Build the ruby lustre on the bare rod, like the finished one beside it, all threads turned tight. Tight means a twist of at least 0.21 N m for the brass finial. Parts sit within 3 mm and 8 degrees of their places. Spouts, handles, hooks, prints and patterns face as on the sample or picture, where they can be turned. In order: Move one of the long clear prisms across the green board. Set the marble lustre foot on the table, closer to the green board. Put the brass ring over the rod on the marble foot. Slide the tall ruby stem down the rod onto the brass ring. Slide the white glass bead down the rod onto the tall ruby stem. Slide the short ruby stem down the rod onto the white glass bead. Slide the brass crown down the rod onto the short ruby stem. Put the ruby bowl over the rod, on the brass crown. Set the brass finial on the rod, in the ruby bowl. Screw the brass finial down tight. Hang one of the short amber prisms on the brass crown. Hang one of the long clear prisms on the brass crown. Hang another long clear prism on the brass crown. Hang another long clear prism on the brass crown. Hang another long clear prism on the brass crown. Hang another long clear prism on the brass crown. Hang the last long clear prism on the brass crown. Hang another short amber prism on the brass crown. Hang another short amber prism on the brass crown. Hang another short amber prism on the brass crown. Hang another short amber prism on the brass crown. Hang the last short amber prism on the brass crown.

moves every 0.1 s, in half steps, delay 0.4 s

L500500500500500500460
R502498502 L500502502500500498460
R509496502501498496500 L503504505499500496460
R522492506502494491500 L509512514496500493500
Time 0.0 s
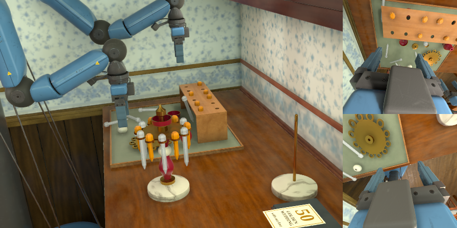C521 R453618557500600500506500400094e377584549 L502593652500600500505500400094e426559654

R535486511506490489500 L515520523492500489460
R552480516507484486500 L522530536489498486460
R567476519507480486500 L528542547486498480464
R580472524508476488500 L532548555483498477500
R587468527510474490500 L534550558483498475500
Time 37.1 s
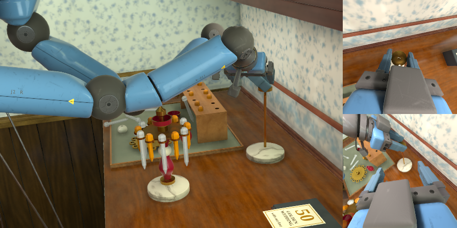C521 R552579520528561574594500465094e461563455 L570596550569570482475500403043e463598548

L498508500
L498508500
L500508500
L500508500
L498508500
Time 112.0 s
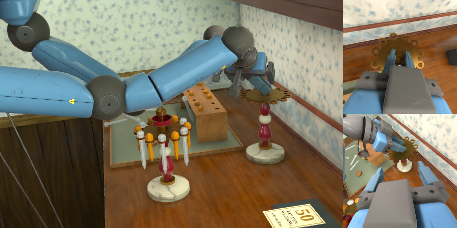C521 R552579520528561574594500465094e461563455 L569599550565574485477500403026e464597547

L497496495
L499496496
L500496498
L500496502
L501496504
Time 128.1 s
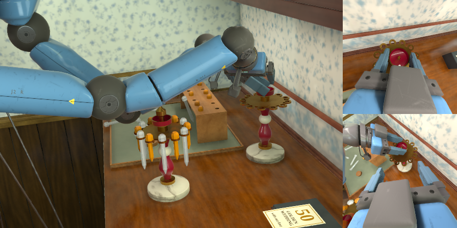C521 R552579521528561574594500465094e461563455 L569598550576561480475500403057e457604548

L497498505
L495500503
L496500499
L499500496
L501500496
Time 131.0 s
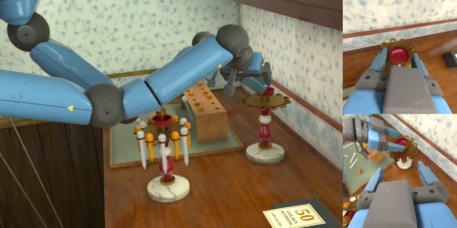C521 R549580517529565570593500462094e460567454 L566596551576562480475500403069e456604548

R453508459482508510500 L426526546503502505500
R462504465485508507500 L423538552504502507500
R473504477489506506500 L424544556504502507500
R483502487493502504500 L424546558502504508500
R493502493 L426548560501504506500
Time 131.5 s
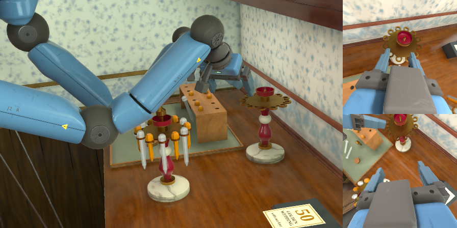C521 R534582504529579554588500453094e454579453 L549594559575564481474501403046e449609552

R500500498498500500500 L426548560501502506500
L426548560501502504500
L426546560501504504500
L426546560
L428546559498504502500
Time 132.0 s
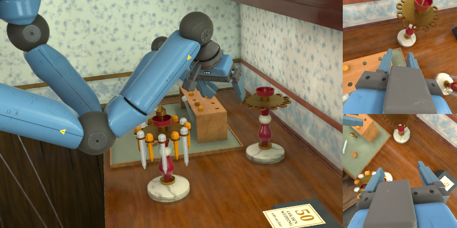C521 R529583500528584547586500449094e453582453 L528607575570568480472502404043e434617556

L428546559
L429546561500502500500
L433546561500504498500
L439544559497504496500
L452538553497502496500
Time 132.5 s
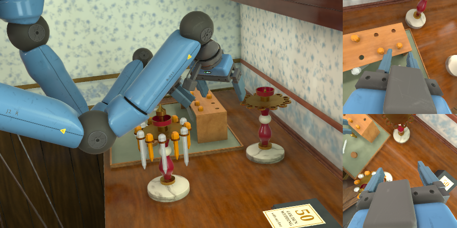C521 R529583500528584547586500449094e453582453 L507620592568570478468500405043e420621558

L464530544499500496500
L478520531
L488512519500500500500
L493504507
hold
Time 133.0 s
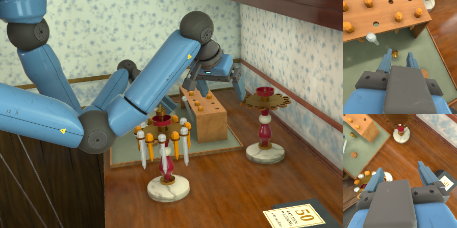C521 R529583500528584547586500449094e453582453 L491632607569567474466500406043e412623559

L500500500
hold
hold
hold
R498500502 L496498501 B499501498
R500500508500498500500 L493498506500498500500 B499502495
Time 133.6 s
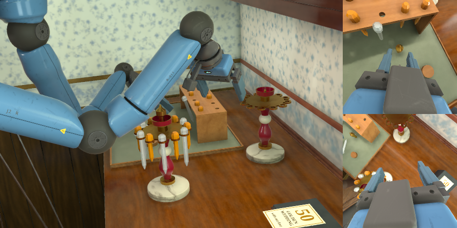C521 R529583500528584547586500449094e453582453 L489634611570567474466500406043e411623561

R501498514500496500500 L487500509 B498502492
R502498520500496500500 L484500511500496500500 B497503489
R505500524500494500500 L480500514500494500500 B495504486
R503498526500492500500 L477500517500492500500 B495506483
R502498530500492500500 L475500519500492500500 B494506481
R505500534500492500500 L473500520500492500500 B494506480
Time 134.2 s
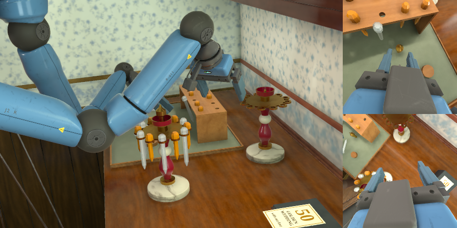C521 R529583500528584547586500449094e452581454 L488634611569567474465500406043e411623561

R507498533500492500500 L471500520500492500500 B494506479
R504498532500492500500 L471498520500492500500 B494507478
R504500532500492500500 L473498520500492500500 B494507478
R504498532502492500500 L473500520500492500500 B494506480
R504498532502492500500 L475500517500492500500 B495506482
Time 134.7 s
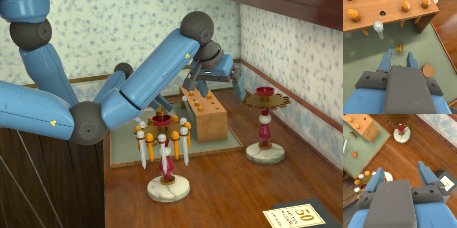C521 R529583500527584547586500450094e449577455 L488634612570567474466500406043e411623561

R504498528500494498500 L478500515500492500500 B495505483
R502500522500494498500 L482500514500494500500 B495505485
R501502516500494500500 L484500511500496500500 B496504488
R503498514 L487498509500496500500 B498503491
R502498510500498500500 L493498506 B499501494
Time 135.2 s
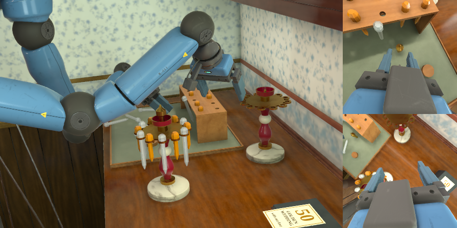C521 R529582500527584547586500450094e445572457 L488634612570567474466500406043e412624561

hold
hold
hold
hold
hold
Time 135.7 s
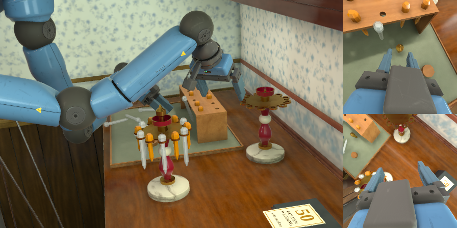C521 R529583500528584547586500450094e443569458 L488634612570567474465500406043e412624561

L504504499
L511510496
L520520490
L528528486
L530530488
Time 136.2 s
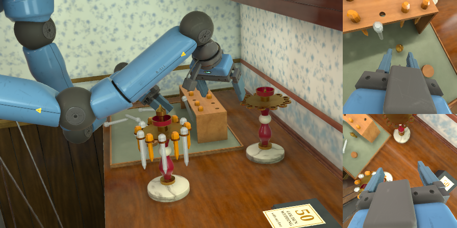C521 R529583500528584547586500450094e443569458 L488634611570567474465500406043e412624561

L531528490
L523522491
L515516493
L509508496
L505504497500498500500
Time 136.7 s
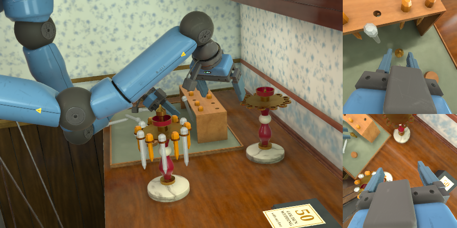C521 R529583500528584547586500450094e443569458 L495641609569567474465500406043e413624559

hold
L500500500
hold
L500500500500500500469
hold
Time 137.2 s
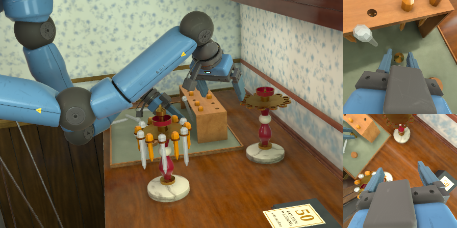C521 R529583500528584547586500450094e443569458 L499644607570567474466500406043e414624558

hold
hold
hold
hold
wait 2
L500492500
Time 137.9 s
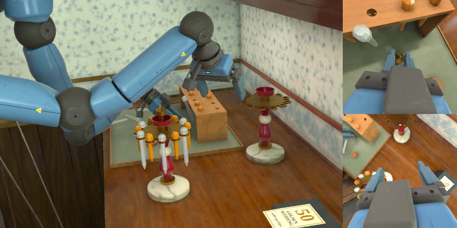C521 R529583500528584547586500450094e443569458 L499644607570567475466500406027e413624558

L500484500
L499468496502504500500
L498454490500506500500
L500438480500510500500
L507426472500514498500
L517420464500518498500
L528422458500520500500
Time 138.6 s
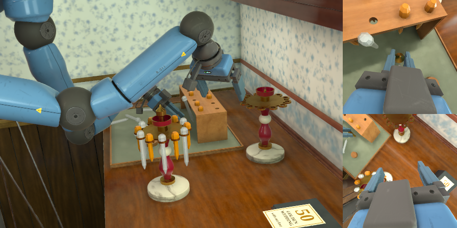C521 R529583500528584547586500450094e443569458 L499639607569567474465500406027e414624559

L540424455500522498500
L550428455501522496500
L558434456501520496500
L562440455501518494500
L565444450503518493500
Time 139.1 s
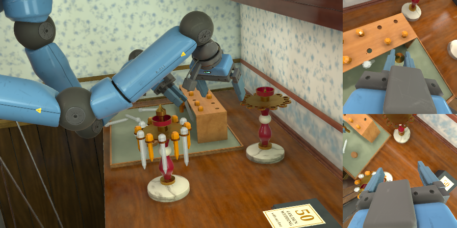C521 R529583500528584547586500450094e443569458 L503619597565567464451501413027e420621565

L565446448503520495500
L565448446501520496500
L566452444500518498500
L566458442500516500500
L565460440500516502500
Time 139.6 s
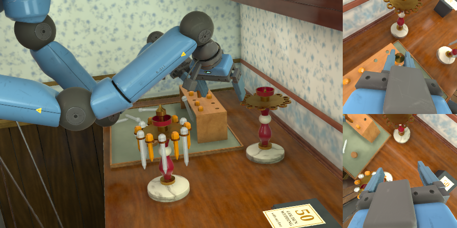C521 R529583500528584547586500450094e443569458 L520602584560565453435505424027e436614571

L567464439498518502500
L568466441499518504500
L570470445499516506500
L573474446499514506500
L574480450499512504500
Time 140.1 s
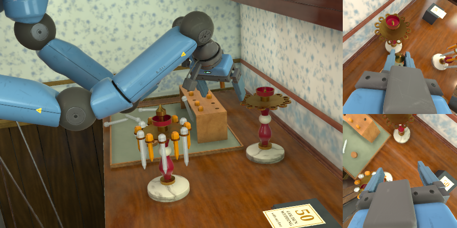C521 R529583500528584547586500450094e443569458 L539590568550565443423505437027e453604571

L569486457500512502500
L557498468500510500500
L543508479500506498500
L524514489
L511516496500500500500
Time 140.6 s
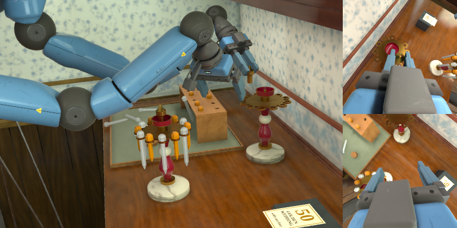C521 R529583500528584547586500450094e443569458 L559584552537567436414499449027e471587567

L504514499
L500508500
hold
hold
hold
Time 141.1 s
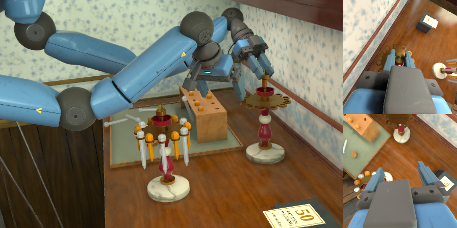C521 R529583500528584547586500450094e443569458 L568587548534567434412499453027e477579564

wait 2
L498500502
L501502504
L500506502
L498508500
L498508500
L500508500
L500508500
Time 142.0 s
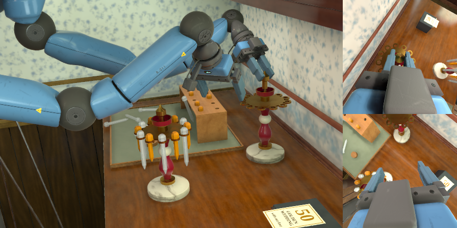C521 R529583500528584547586500450094e443569458 L568588548534567434412499453027e477579564

L498508500
L498508500
L498506500
L500504500
L498502500
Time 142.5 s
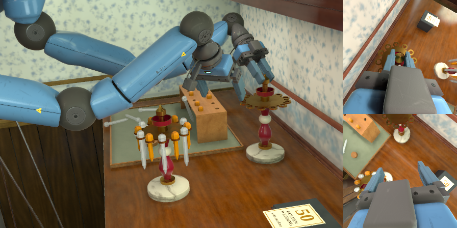C521 R529583500528584547586500450094e443569458 L568591548534567434412499453027e477580564

hold
hold
L500500500
hold
hold
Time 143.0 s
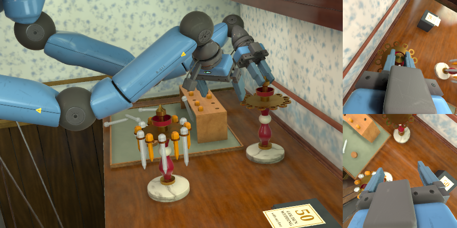C521 R529583500528584547586500450094e443569458 L568592548535567434412499453027e476580564

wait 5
L500500500500500500511
hold
hold
hold
hold
L498500500504500501500
L496502501511500504500
L498502500518500509500
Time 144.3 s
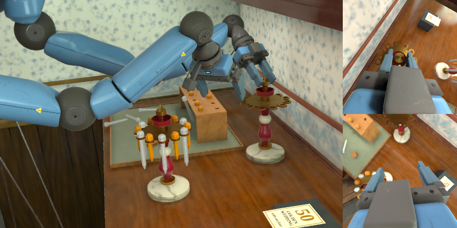C521 R529583500528584547586500450094e443569458 L568592548534567434412499453038e476580564

L498502500525500513500
L498502500530500516500
L498500500530502516500
L496502503530500516500
L497502505529500514500
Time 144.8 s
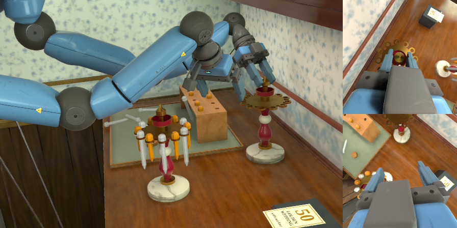C521 R529583500528584547586500450094e443569458 L568593549532573440412500453038e478579563

L496502503529500514500
L496502503530500516500
L498502502530500516500
L499502504529500514500
L497502505529500514500
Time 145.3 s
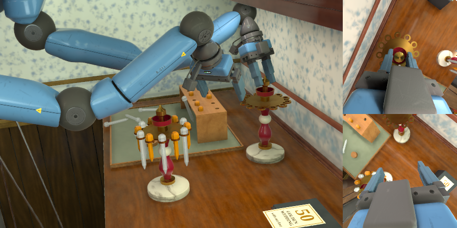C521 R529583500528584547586500450094e443569458 L567593549520591463412500453038e483570557

L496502503527500513500
L498502502518500509500
L498500500511500506500
hold
hold
